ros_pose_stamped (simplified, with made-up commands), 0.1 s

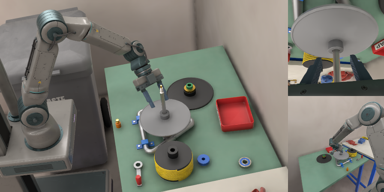R 563 4 137, 34 -57 -74, 86 52 0, 56. Camera 591 -1305 1379, -5 73 -68, 99 -5 -12
pose: {position: {x: 0.5625, y: 0.0035, z: 0.1366}, orientation: {x: 0.459, y: 0.813, z: -0.178, w: 0.311}}
gripper: {position: 0.0563}

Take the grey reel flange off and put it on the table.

pose: {position: {x: 0.5642, y: 0.0006, z: 0.1337}, orientation: {x: 0.459, y: 0.813, z: -0.178, w: 0.310}}
